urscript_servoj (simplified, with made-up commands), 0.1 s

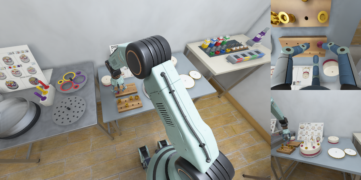R joints -19 42 84 -4 46 -38, 522 190 91, 0 0 -100, 51 86 -1, 41, tips 0 -28 147, 24 14 146, -25 14 147. Torso joints 249. Base. Camera 43 191 746, 55 -15 -82, -27 -96 0
servoj([-0.3343, 0.7395, 1.4605, -0.0750, 0.7981, -0.6561])
rq_move(182)
set_thumb([0.000, -0.028, 0.147])
set_index([0.024, 0.014, 0.146])
set_middle([-0.025, 0.014, 0.147])
set_torso([0.249])
set_base([0.000, 0.000, 0.0000])

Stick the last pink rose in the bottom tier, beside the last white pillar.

servoj([-0.3553, 0.7829, 1.4077, -0.0785, 0.8096, -0.6412])
rq_move(181)
set_middle([-0.024, 0.014, 0.147])
